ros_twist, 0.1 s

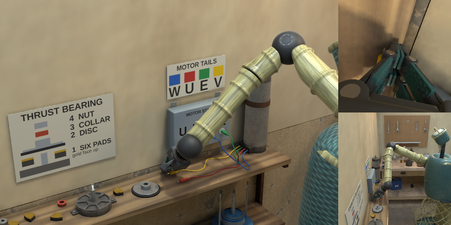R 801 22 22, 68 -19 -70, 68 -18 71, 0. Camera -548 1231 1014, 68 -62 -39, -67 -74 0

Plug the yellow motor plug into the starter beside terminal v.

twist: {linear: {x: -0.076, y: 0.011, z: 0.002}, angular: {x: 0.00, y: 0.00, z: 0.00}}
gripper: {position: 0.000}
